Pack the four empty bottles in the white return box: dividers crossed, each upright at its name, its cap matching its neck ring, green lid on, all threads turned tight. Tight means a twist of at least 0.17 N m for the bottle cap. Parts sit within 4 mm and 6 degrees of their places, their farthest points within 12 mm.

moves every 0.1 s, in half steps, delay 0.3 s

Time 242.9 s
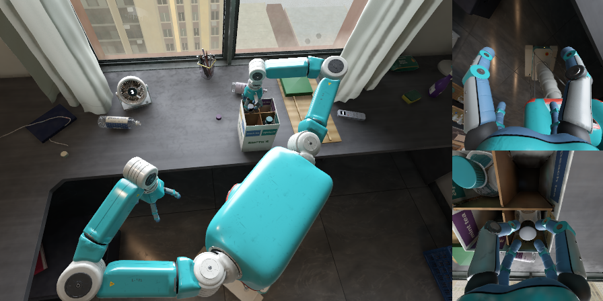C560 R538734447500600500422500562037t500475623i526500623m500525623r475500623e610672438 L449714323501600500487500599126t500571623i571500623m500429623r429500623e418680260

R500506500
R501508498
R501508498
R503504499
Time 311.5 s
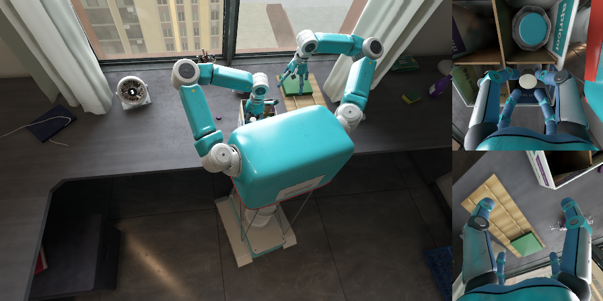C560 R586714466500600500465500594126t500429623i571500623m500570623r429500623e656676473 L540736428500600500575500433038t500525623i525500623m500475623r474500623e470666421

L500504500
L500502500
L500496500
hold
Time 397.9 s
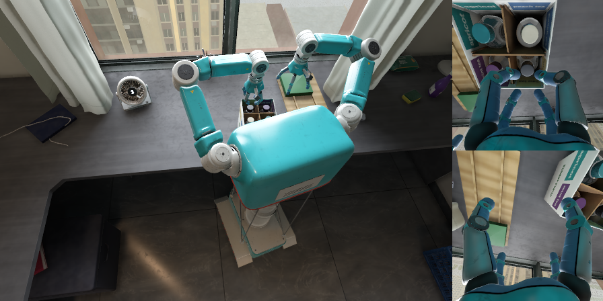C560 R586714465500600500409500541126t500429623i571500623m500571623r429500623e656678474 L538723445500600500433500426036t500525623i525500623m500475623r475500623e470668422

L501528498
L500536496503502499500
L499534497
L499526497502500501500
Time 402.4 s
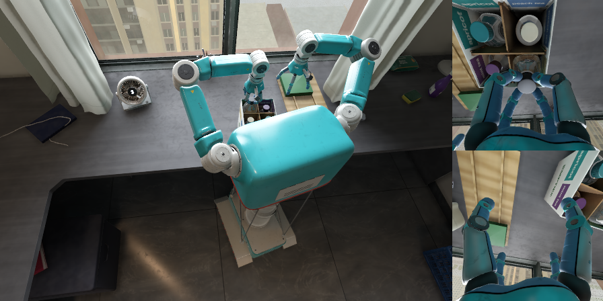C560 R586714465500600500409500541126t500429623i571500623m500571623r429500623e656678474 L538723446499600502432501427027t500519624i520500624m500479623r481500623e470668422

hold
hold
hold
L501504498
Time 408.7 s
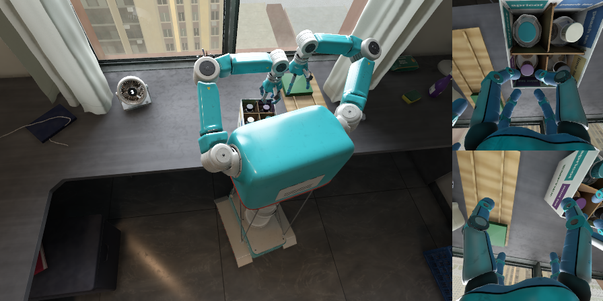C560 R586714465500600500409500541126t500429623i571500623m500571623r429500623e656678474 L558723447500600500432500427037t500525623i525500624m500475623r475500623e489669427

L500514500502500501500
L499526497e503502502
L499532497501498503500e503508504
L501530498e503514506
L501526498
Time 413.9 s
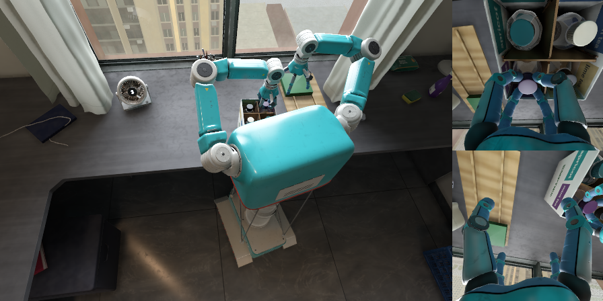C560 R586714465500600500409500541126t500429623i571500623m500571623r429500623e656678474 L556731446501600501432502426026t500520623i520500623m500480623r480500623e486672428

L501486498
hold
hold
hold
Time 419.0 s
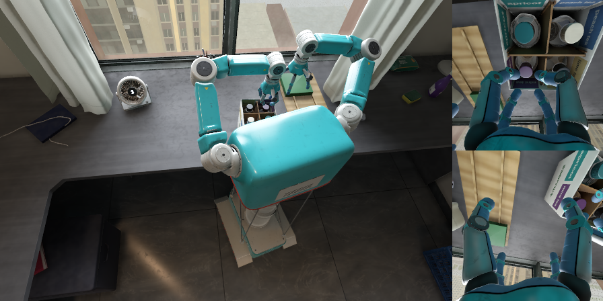C560 R586714465500600500409500541126t500429623i571500623m500571623r429500623e656678474 L556725447501600502432502426036t500525623i525500624m500475623r475500623e486669427

hold
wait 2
L496498495500492500500
L492498491500480500500e492488493
L485496482498462499500e486480488
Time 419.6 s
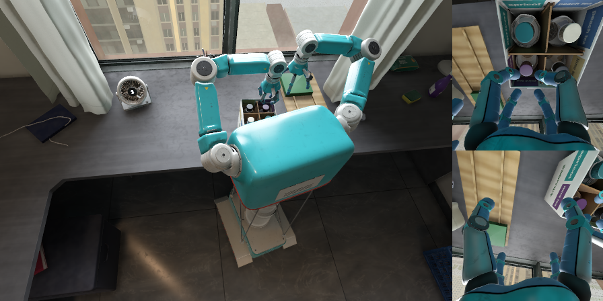C560 R586714465500600500409500541126t500429623i571500623m500571623r429500623e656678474 L556724447501600502432502426036t500525623i525500624m500475623r475500623e486669427

L480496478497448501500
L477496476499440502500
L475496475500438500500
L475496472500436500500
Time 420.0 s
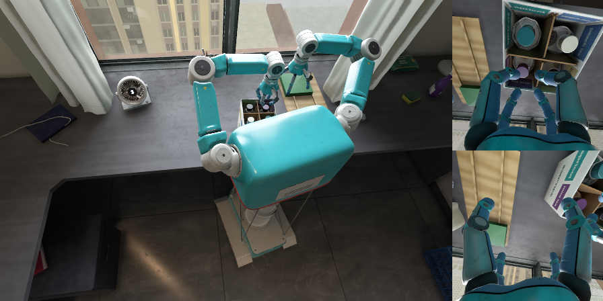C560 R586714465500600500409500541126t500429623i571500623m500571623r429500623e656678474 L554724444501600501449502414036t500525623i525500624m500475623r475500623e484666425

L475496472497436501500
L476496473497436501500e480472478
L476498473500436500500
L475498472500436500500
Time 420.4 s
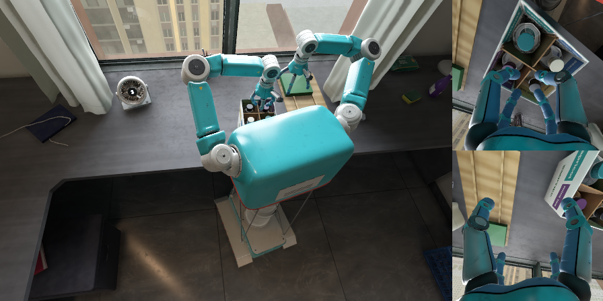C560 R586714465500600500409500541126t500429623i571500623m500571623r429500623e656678474 L548723439500600501493501400036t500525623i525500624m500475623r475500623e479662422

L475496472498436499500
L475496475497438501500
L479496477499442502500e487474474
L485496482500456500500e492478477
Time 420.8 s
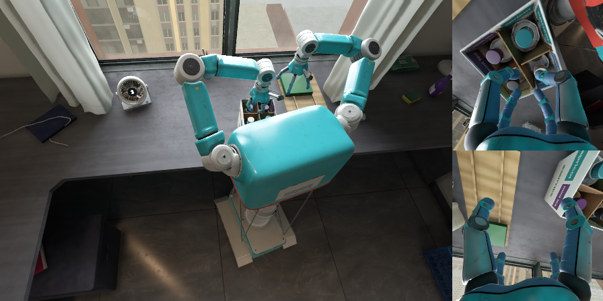C560 R586714465500600500409500541126t500429623i571500623m500571623r429500623e656678474 L543723433500600500540500409036t500525623i525500624m500475623r475500623e475656417

L491498488500472500500
L494498494
hold
L501498498500500500500
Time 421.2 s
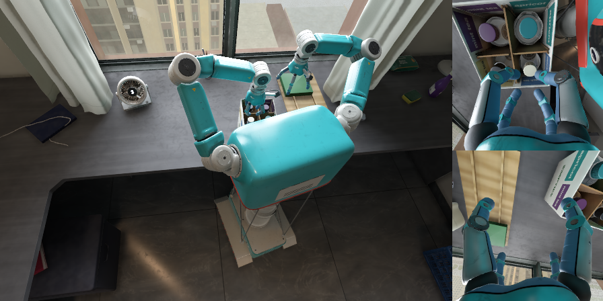C560 R586714465500600500409500541126t500429623i571500623m500571623r429500623e656678474 L539723429500600500571500430036t500525623i525500624m500475623r475500623e471651411

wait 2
L501506498
L500514496
L498526495498500499500
L498536495
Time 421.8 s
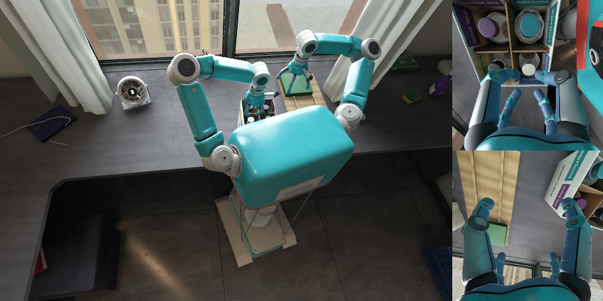C560 R586714465500600500409500541126t500429623i571500623m500571623r429500623e656678474 L538723428500600500573500432036t500525623i525500624m500475623r475500623e471651411

L500536496498500499500
L502528497
L499520497
L499516497
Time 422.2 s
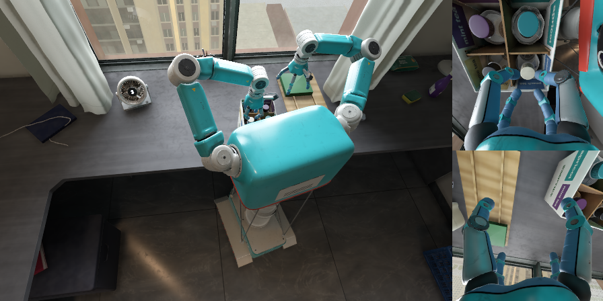C560 R586714465500600500409500541126t500429623i571500623m500571623r429500623e656678474 L538729428500600499573499432036t500525623i525500624m500475623r475500623e471653413

hold
hold
hold
L500498500
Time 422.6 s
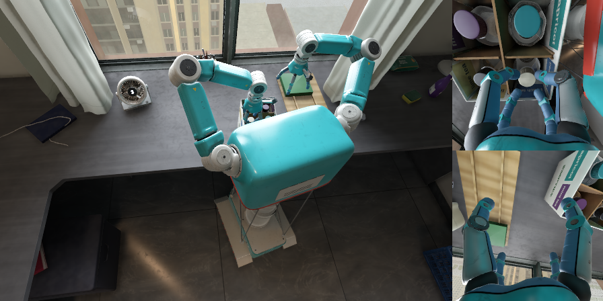C560 R586714465500600500409500541126t500429623i571500623m500571623r429500623e656678474 L538735427501600498573498432036t500525623i525500624m500475623r475500623e471656415

L500502500
L501504498
hold
L504500497
L504502497
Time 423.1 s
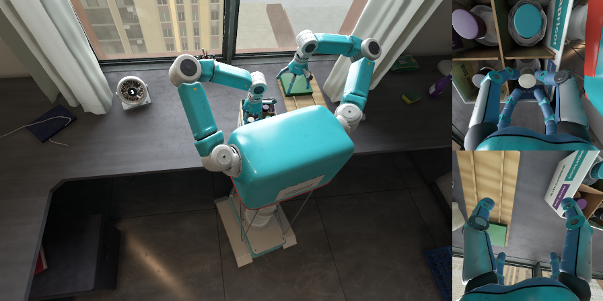C560 R586714465500600500409500541126t500429623i571500623m500571623r429500623e656678474 L538735428501600498573498432036t500525623i525500624m500475623r475500623e471656415

L504502500501500503500
L504502500
L505502498
L504504497
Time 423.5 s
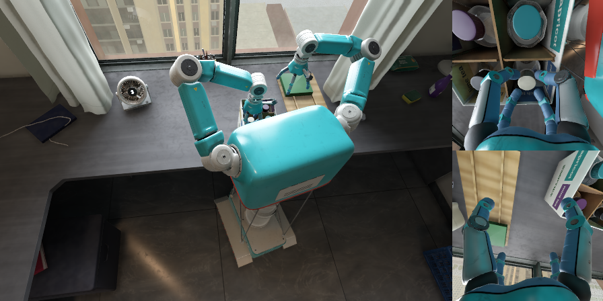C560 R586714465500600500409500541126t500429623i571500623m500571623r429500623e656678474 L538736427501600498574498432036t500525623i525500624m500475623r475500623e472657416

L501504498499500502500e508496502
L501504498
L503504499
hold
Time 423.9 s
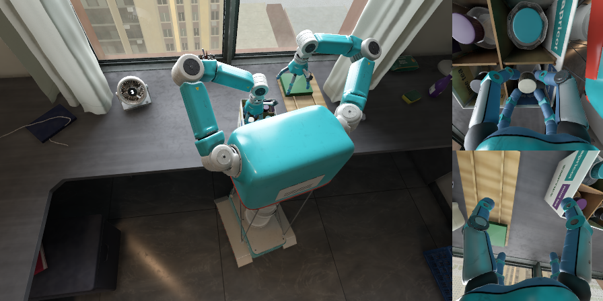C560 R586714465500600500409500541126t500429623i571500623m500571623r429500623e656678474 L539737428500600499573499432036t500525623i525500624m500475623r475500623e473657417

hold
hold
Lt500497501i495500500m500504500r504500500
Lt500496501i494500500m500505500r505500500
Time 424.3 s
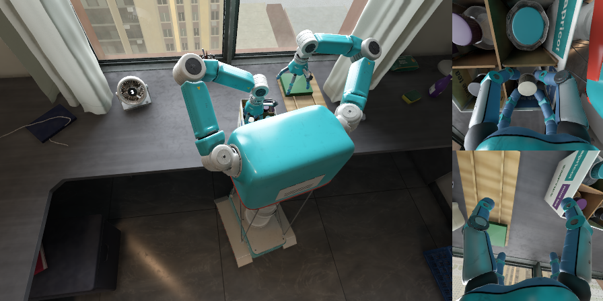C560 R586714465500600500409500541126t500429623i571500623m500571623r429500623e656678474 L539739428499600498574499432036t500525623i525500624m500475623r475500623e474657417

Lt500495500m500505500
Lt500494500i494500500m500501500r501500500
Lt500494500i494500500r499500500
Lt500499500i494500500
Lt500497498i495500497m500508497r507500497
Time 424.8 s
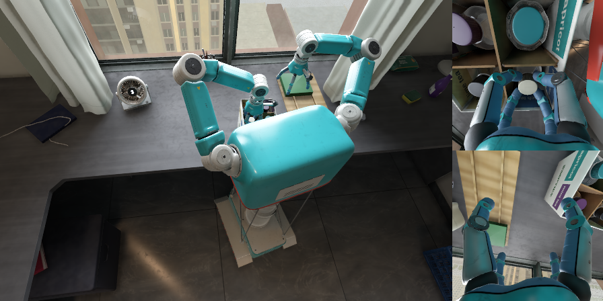C560 R586714465500600500409500541126t500429623i571500623m500571623r429500623e656678474 L539738428499600498574499432029t500521623i520500624m500478624r478500624e474657417

Li495500497m500509497r509500497
Lt500496498i496500497
Lm499506498
Lm499506498r507500498
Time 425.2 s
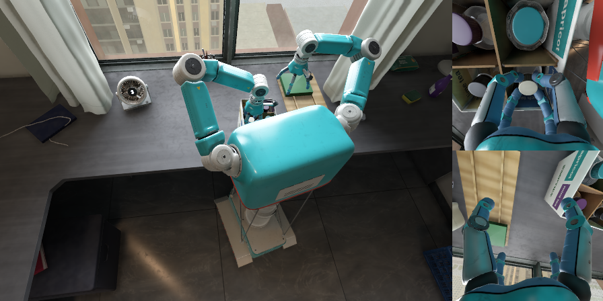C560 R586714465500600500409500541126t500429623i571500623m500571623r429500623e656678474 L539738428499600498574499432027t500519623i517500624m500479623r477500623e474657417

Lm499506498
hold
hold
L501490498m499507498
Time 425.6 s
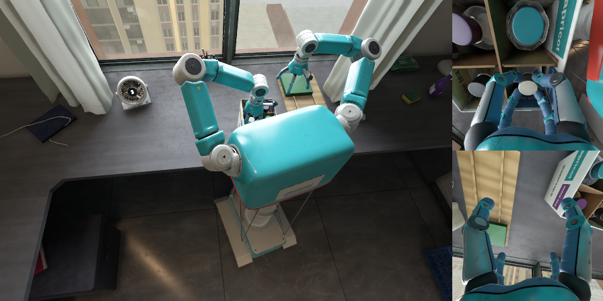C560 R586714465500600500409500541126t500429623i571500623m500571623r429500623e656678474 L539739428499600498574499432026t500519623i518500623m500479623r478500623e474657417

L501480498
L501464498m499507497r508500497
L499452497i495500498m499507497
L499446497m499507497
L501448498m499507497
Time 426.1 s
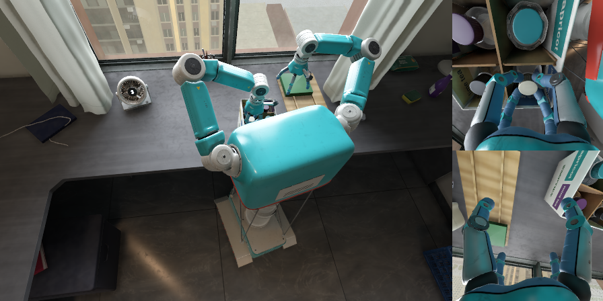C560 R586714465500600500409500541126t500429623i571500623m500571623r429500623e656678474 L539737428499600498574499432026t500519623i518500623m500479624r478500623e474656417

L503460499m498507497
L500474500m498507497
Lt500495498m498507498
Lm498508498
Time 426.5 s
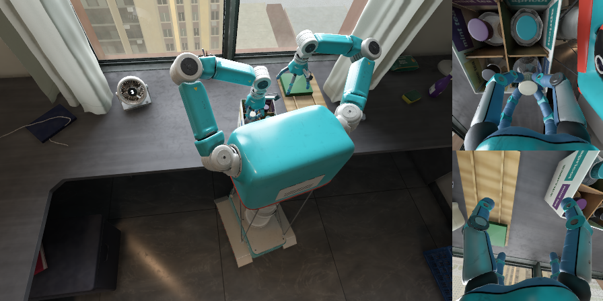C560 R586714465500600500409500541126t500429623i571500623m500571623r429500623e656678474 L539727427499600498573500432026t500519623i518500623m500479623r478500623e472652413

L501498498i494500498m498508498
Lm498508497
Lm498508497
Lm498508497
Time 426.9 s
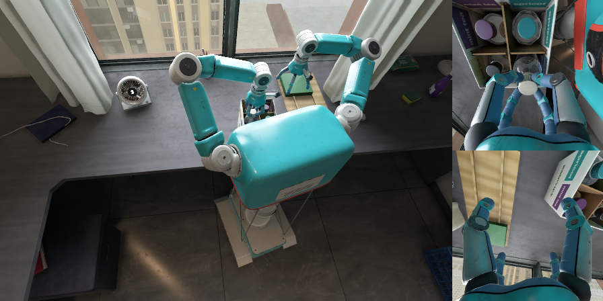C560 R586714465500600500409500541126t500429623i571500623m500571623r429500623e656678474 L539723428499600498574500432026t500518623i518500623m500479624r478500623e472651412

Lm498508497
L501502498i495499498m498508497
L501508498m498508497
L501520498m498508497e507502504
L501532498m498508497
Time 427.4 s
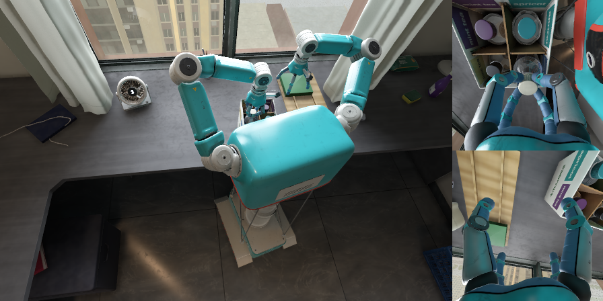C560 R586714465500600500409500541126t500429623i571500623m500571623r429500623e656678474 L539723428499600498574500432026t500518623i517500623m500479624r478500623e472651412

L501538498501500503500m498508497
L499538497m498508497
L501530498500500500500m498508497
L501522498i495499498m498508497
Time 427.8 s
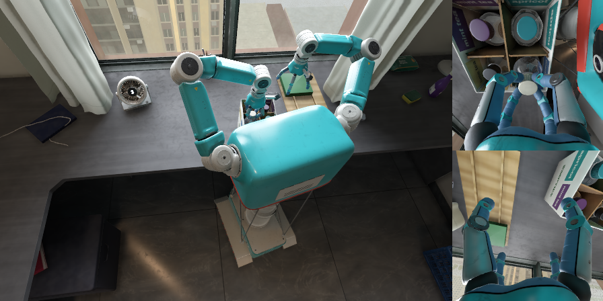C560 R586714465500600500409500541126t500429623i571500623m500571623r429500623e656678474 L539728428499600498573500432026t500518623i518500623m500479624r478500623e473652413

L501516498m498508496
L501512498m497508496
L500510500i496499498m497508497
L498506499i496499498m497508497
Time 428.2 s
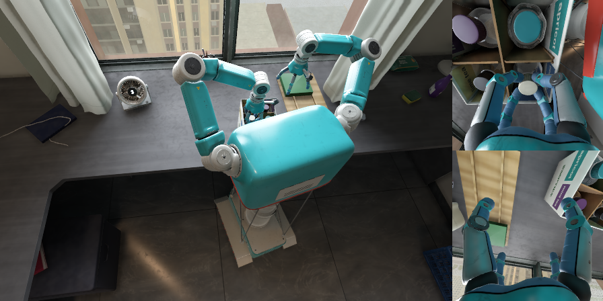C560 R586714465500600500409500541126t500429623i571500623m500571623r429500623e656678474 L539735428498600498574500432026t500518623i518500623m500479624r478500623e474655416

L499502497i496499498m497508497
L501500498m497508497r509499497
L501502498m497508497r509499497
Li495499498m497508497
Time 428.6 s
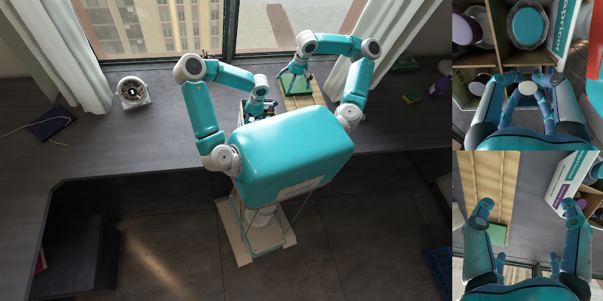C560 R586714465500600500409500541126t500429623i571500623m500571623r429500623e656678474 L539738428498600498574500432026t500518623i518500623m500479623r478500623e475657417

L501500498i495499498m497508497r508499497
Li495499498m497508497r508499497
Li496499498m497508497r508499497
Li496499498m497508497r508499497
Lt500496498i496499498m498508497r508499497
Lt500498499i498500499m499504499r504500499
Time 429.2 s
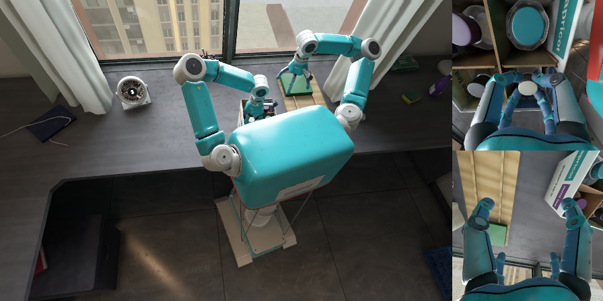C560 R586714465500600500409500541126t500429623i571500623m500571623r429500623e656678474 L539739428498600498574500432028t500519623i519500623m500478624r477500623e475657417

Lt500501500i500500501m500499500r499500500
Lt500502500i502500500m500498500r498500500
Lt500503500i503500500m500497500r497500500
Lt500504500i504500500m500496500r496500500
Lt500504500i505500500
Lt500503500i504500500m500499500r499500500
Li503500500r501500500
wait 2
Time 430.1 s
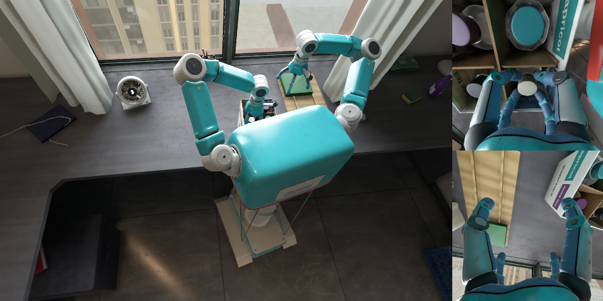C560 R586714465500600500409500541126t500429623i571500623m500571623r429500623e656678474 L539739428498600498574500432035t500524623i523500623m500475623r474500623e475657417

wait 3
L501490498
L501480498
L501470498
L499462497
L501450498
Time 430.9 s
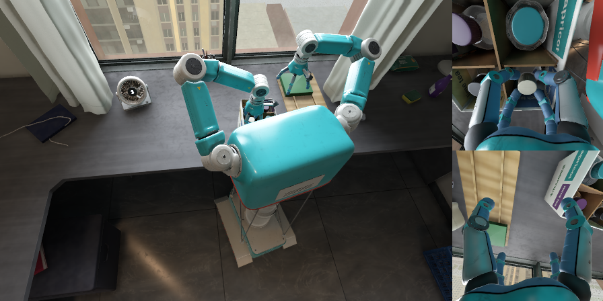C560 R586714465500600500409500541126t500429623i571500623m500571623r429500623e656678474 L539738428498600498574500432036t500525623i525500623m500475623r475500623e475657417

L500442500e497474477
L501452498
L501468498
L500484500
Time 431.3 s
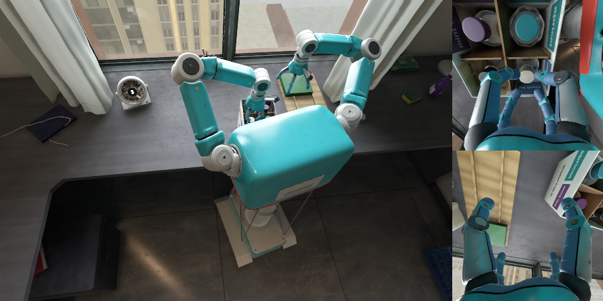C560 R586714465500600500409500541126t500429623i571500623m500571623r429500623e656678474 L539729428498600498574500432036t500525623i525500623m500475623r475500623e473654415

hold
hold
hold
L501506498
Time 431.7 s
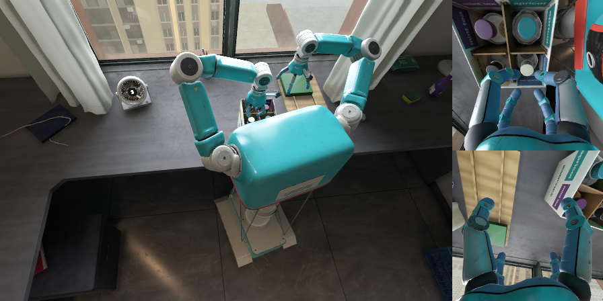C560 R586714465500600500409500541126t500429623i571500623m500571623r429500623e656678474 L539724428498600498574500432036t500525623i525500623m500475623r475500623e473651412

L499516497
L497530496501502498500
L497540498502502497500
L498538499
L500528500
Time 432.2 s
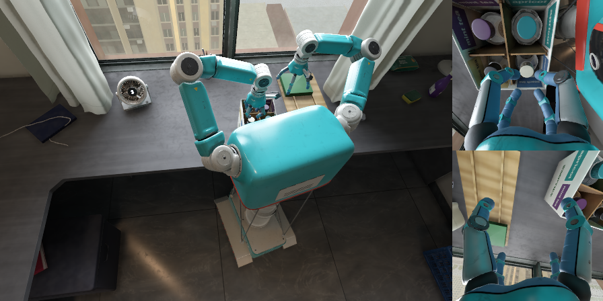C560 R586714465500600500409500541126t500429623i571500623m500571623r429500623e656678474 L539726427498600498573500432036t500525623i525500623m500475623r475500623e473651412

L501522498
L501516498
hold
L501500498
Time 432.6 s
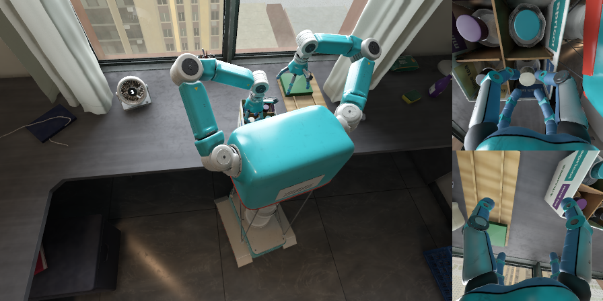C560 R586714465500600500409500541126t500429623i571500623m500571623r429500623e656678474 L539734428499600499573499432036t500525623i525500623m500475623r475500623e472655415

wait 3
L499500497
L499502497
L500502500
L501502498
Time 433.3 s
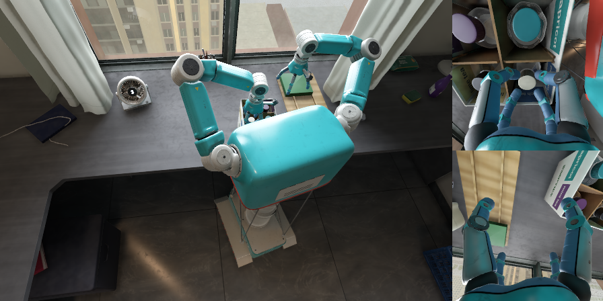C560 R586714465500600500409500541126t500429623i571500623m500571623r429500623e656678474 L539736428500600499573499432036t500525623i525500623m500475623r475500623e473656416

L503502499
L503504499
L503504499
L501504498499500502500
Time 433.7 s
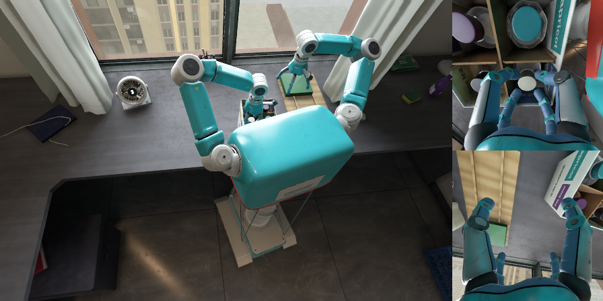C560 R586714465500600500409500541126t500429623i571500623m500571623r429500623e656678474 L539737427500600499573499432036t500525623i525500623m500475623r475500623e473657416

L501502498
hold
hold
Lt500496500i495500500m500505500r505500500
